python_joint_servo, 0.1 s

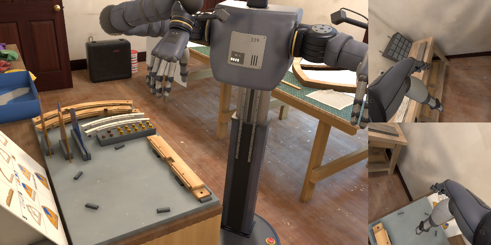R joints 99 29 -74 106 68 -98 72, 537 -67 427, 0 0 -100, 100 0 0, 96, tips 15 -12 123, 21 106 124, 4 106 125, -13 107 122, -28 104 102. L joints 76 67 -39 109 74 -98 32, 508 360 449, 0 0 -100, -100 0 0, 96, tips 15 12 123, 21 -106 124, 4 -106 125, -13 -107 122, -28 -104 102. Torso joints 829. Base. Camera 1271 298 761, -80 -37 -47, -43 90 3
right.servo_j([1.736, 0.507, -1.286, 1.846, 1.178, -1.714, 1.252])
right.gripper.move(0.096)
right.move_thumb(0.015, -0.012, 0.123)
right.move_index(0.021, 0.106, 0.124)
right.move_middle(0.004, 0.106, 0.125)
right.move_ring(-0.013, 0.107, 0.122)
right.move_little(-0.028, 0.104, 0.102)
left.servo_j([1.330, 1.165, -0.676, 1.899, 1.291, -1.716, 0.565])
left.gripper.move(0.096)
left.move_thumb(0.015, 0.012, 0.123)
left.move_index(0.021, -0.106, 0.124)
left.move_middle(0.004, -0.106, 0.125)
left.move_ring(-0.013, -0.107, 0.122)
left.move_little(-0.028, -0.104, 0.102)
torso.move(0.829)
base.move(0.000, 0.000, 0.000)

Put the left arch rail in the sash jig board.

right.servo_j([1.737, 0.506, -1.286, 1.848, 1.179, -1.716, 1.254])
left.servo_j([1.329, 1.167, -0.675, 1.901, 1.292, -1.715, 0.566])
base.move(0.000, 0.000, -0.117)
